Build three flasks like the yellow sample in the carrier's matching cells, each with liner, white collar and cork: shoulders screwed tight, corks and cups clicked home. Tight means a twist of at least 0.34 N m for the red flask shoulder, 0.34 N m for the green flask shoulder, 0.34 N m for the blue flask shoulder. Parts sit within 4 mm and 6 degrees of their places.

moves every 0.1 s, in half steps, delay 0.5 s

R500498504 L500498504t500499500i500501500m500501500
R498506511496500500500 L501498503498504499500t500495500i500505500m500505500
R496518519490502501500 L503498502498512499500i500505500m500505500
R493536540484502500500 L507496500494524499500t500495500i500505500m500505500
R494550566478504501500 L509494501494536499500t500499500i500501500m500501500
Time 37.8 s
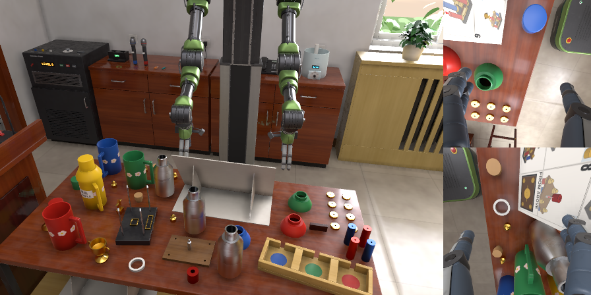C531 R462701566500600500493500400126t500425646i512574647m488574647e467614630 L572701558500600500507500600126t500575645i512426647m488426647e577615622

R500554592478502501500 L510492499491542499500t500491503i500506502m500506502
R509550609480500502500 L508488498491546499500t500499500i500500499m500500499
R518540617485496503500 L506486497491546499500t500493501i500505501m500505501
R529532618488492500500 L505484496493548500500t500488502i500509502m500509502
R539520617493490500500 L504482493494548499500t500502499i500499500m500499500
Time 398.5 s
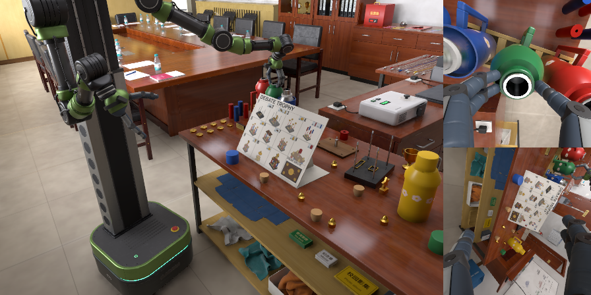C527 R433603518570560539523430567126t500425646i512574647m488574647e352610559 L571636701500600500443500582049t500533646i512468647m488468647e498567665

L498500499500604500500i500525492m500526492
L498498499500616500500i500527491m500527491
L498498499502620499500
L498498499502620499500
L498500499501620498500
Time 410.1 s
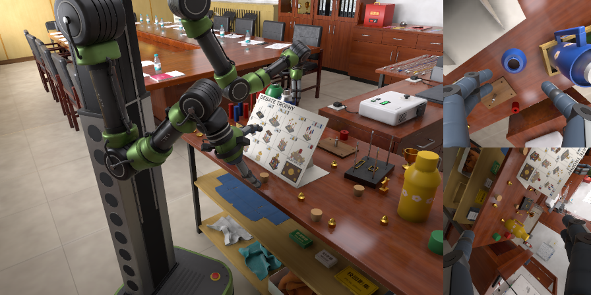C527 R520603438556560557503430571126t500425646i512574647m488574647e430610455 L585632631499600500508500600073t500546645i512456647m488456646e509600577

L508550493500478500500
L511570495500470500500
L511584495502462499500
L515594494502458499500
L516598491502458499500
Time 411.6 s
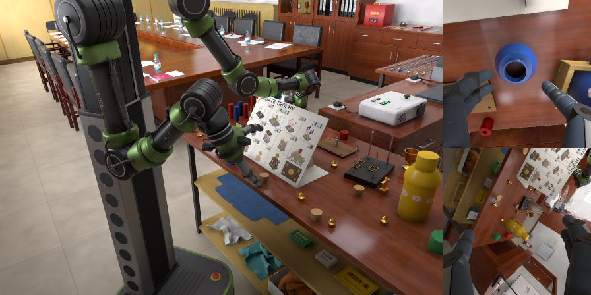C527 R520603438557560557503430571126t500425646i512574647m488574647e430610454 L590666629500600500463500593073t500546645i512456647m488456646e519595578

L498528494501500498500t500495500i500505500
L498542492t500495500m500505500
L496544495t500495500i500505500m500505500
L497532497t500495500i500505500m500505500
Lt500495500i500505500m500505500
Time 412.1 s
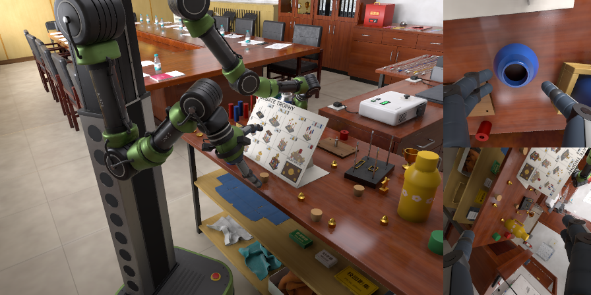C527 R520603438557560557503430571126t500425646i512574647m488574647e430610454 L591669629500600500462500592073t500546645i512456647m488456646e520595578

Lt500495500i500505500m500505500
Lt500495500i500505500m500505500
Lt500495500i500505500m500505500
Lt500495500i500505500m500505500
Lt500499500i500506500m500501500
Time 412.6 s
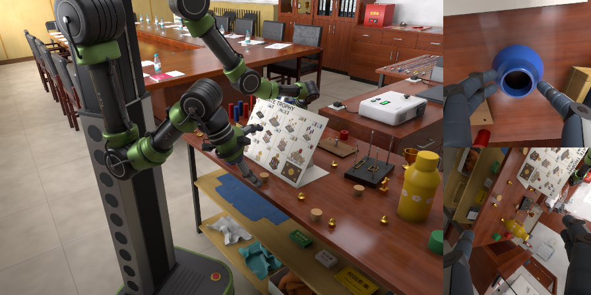C527 R520603438557560557503430571126t500425646i512574647m488574647e430610454 L591676628500600500462500592058t500538645i512463647m488463646e521594579

L498496501t500496499i500503499m500502500
L498494501t500483496i500512497m500512498
L499476502500498500500t500471489i500521493m500522494
L500452508t500467487i500526492m500526492
L507420523500492500500
L514394542500486500500i500528491m500528491
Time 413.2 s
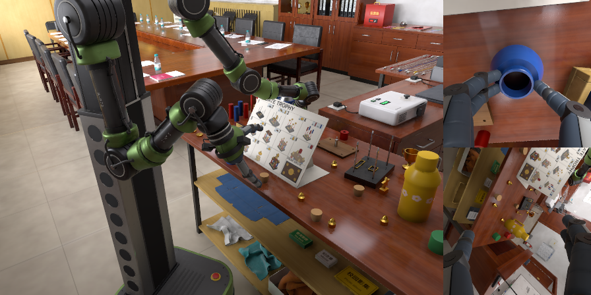C527 R520603438557560557503430571126t500425646i512574647m488574647e430610454 L590677628501600500462500592047t500533646i512469647m488468646e522594579

L520376553500478500500
L519366557500476500500
L515362552500474500500
L511358545500476500500
L505356540500474500500
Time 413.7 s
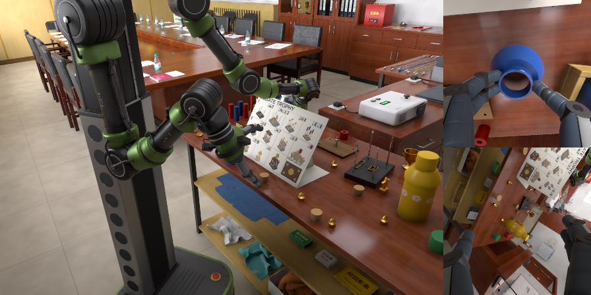C527 R520603438557560557503430571126t500425646i512574647m488574647e430610454 L591671630501600500460500592043t500529644i512470647m488469646e521594579

L499354538500474500500
L493358546500474500500
L483368557500474500500
L474398583501470502500
L468432605501466502500
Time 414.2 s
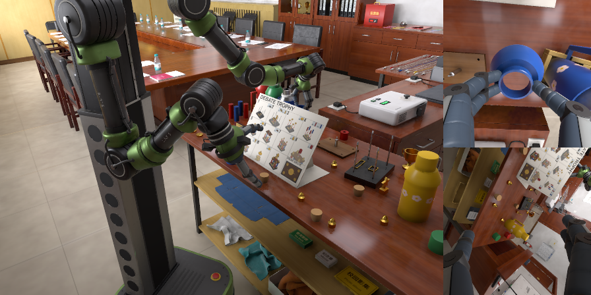C527 R520603438557560557503430571126t500425646i512574647m488574647e430610454 L595645640501600501446500584043t500529644i512470647m488469646e527588585

L464472625500464500500
L464500633500462500500
L468516618500466500500
L472518591500472500500
L480512554502482499500
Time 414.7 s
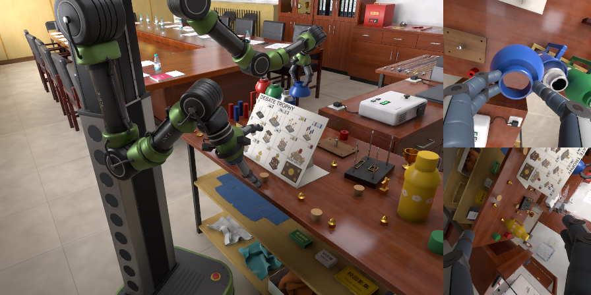C527 R520603438557560557503430571126t500425646i512574647m488574647e430610454 L594618651501600501431500573043t500529644i512470647m488469646e533579593

L489506526
hold
hold
hold
hold
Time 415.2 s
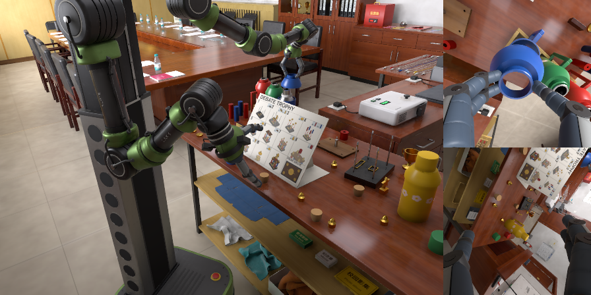C527 R520603438557560557503430571126t500425646i512574647m488574647e430610454 L588617675500600500416500554043t500529644i512470647m488469646e536562610

L488500487499500498500
L478500473499500496500
L470502461498500494500
L467506460498500494500
L475532470
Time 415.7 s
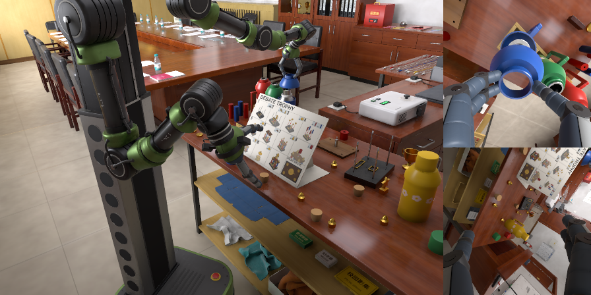C527 R520603438557560557503430571126t500425646i512574647m488574647e430610454 L587618679500600501414499550043t500529644i512470647m488469646e537558612

L485558484
L494568493
L498560499
L498540499
L498524499
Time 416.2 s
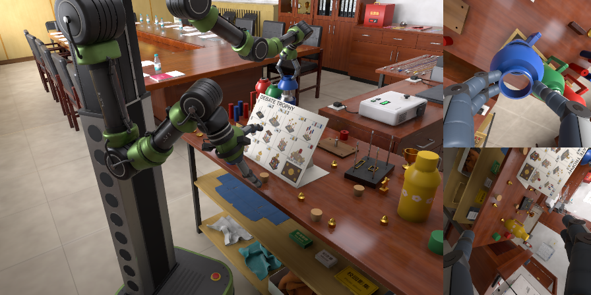C527 R520603438556560557503430571126t500425646i512574647m488574647e430610454 L583619673503600501414502550043t500529644i512470647m488469646e532569608

L495514497
L496510499
L496506499
hold
hold
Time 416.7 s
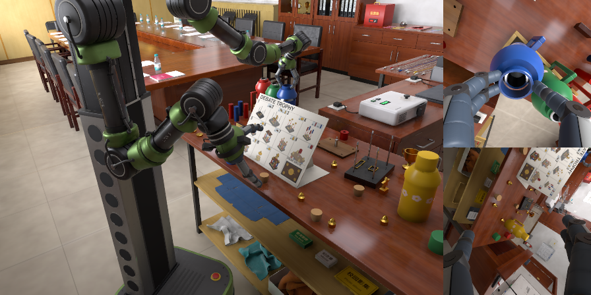C527 R520603438556560557503430571126t500425646i512574647m488574647e430610454 L582631672503600500414502550043t500529644i512470647m488469646e530572607

L498498499
hold
hold
hold
L498498499
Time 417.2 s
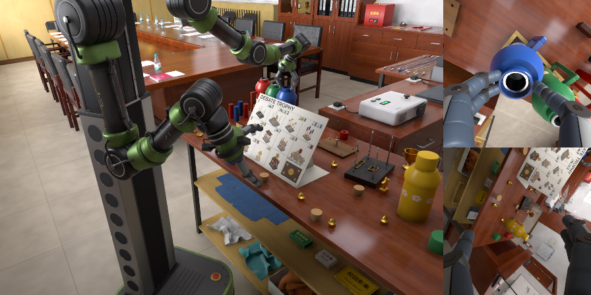C527 R520603438557560557503430571126t500425646i512574647m488574647e430610454 L582633672503600500414502550043t500529644i512470647m488469646e530572607

L500502500
L498506501
L498508499
L498510499
L498508499
L498504499
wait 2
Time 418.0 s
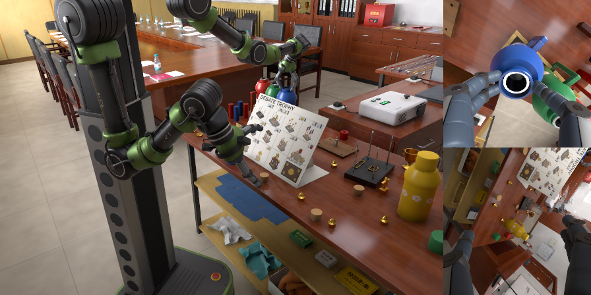C527 R520603438557560557503430571126t500425646i512574647m488574647e430610454 L582634672503600500414502550043t500529644i512470647m488469646e530572607

hold
L498500501499546498500
L498500501499592498500
L498500501500630500500
L498500501500644500500
L500500500502648499500
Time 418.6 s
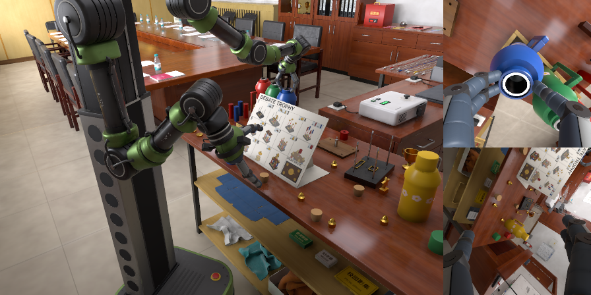C527 R520603438557560557503430571126t500425646i512574647m488574647e430610454 L582635672503600501414503550043t500529644i512470647m488469646e530572607

L500500500502648499500
L500500500501648498500
L500500500501640498500
L500500500501602498500t500470489m500528490
L500500500501558498500
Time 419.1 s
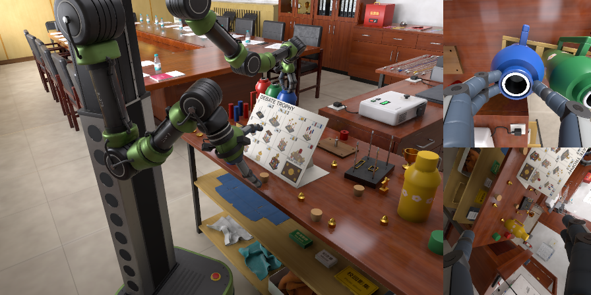C527 R519603438557560557503430571126t500425646i512574647m488574647e430610454 L583635673503600497465504593043t500529644i512470647m488469646e524582601

hold
L498498499
hold
hold
L498500499500498500500t500484496i500514497m500515497
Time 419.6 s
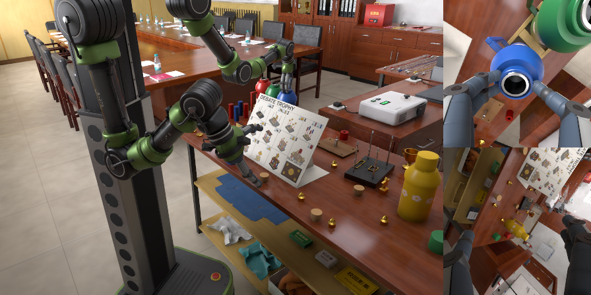C527 R519603438557560557503430571126t500425646i512574647m488574647e430610454 L583635673500600497552503585043t500529644i512470647m488469646e514590599

L498500499500496500500t500499500i500501500m500501500
Lt500501500i500499500m500499500
L498500499500488500500t500502500i500497500m500497500
L497500497500450500500t500503500i500496500m500497500
L495498497500408500500t500506500i500494500m500495500
L495496497502374501500t500506500m500496500
